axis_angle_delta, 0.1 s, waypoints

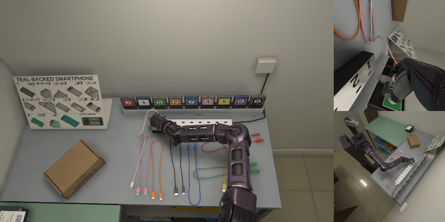R 497 -573 87, 26 -81 -52, 96 26 8, 6, tips 15 26 90, 15 51 92, 5 37 55, -8 35 48, -19 34 44. Base. Camera 160 25 1240, 23 -47 -85, -95 -31 -8

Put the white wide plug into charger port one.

position: 0.4 -0.1 -2.0; rotation: -0.63 0.42 0.65 1.8; gripper: 0.0; thumb: 0.0 0.3 -0.1; index: 0.0 -0.3 -0.2; middle: 0.0 0.0 0.0; ring: -0.1 0.1 0.0; little: 0.0 0.0 0.0
base: 0.0 0.0 0.0
